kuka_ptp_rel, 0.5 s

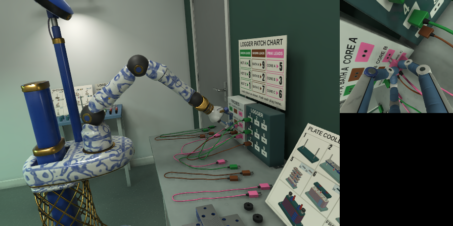R joints 24 45 27 94 60 -10 104, 750 -41 120, 75 1 -66, -66 0 -75, 9, tips 0 -2 139, 16 3 146, -18 3 145. Torso joints 527. Base. Camera 257 -1191 547, 14 95 -26, 98 -18 -10

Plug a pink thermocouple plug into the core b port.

PTP_REL {A1 0.40, A2 0.61, A3 0.71, A4 -0.41, A5 -0.67, A6 -0.64, A7 0.38}
GRIP(10.3)
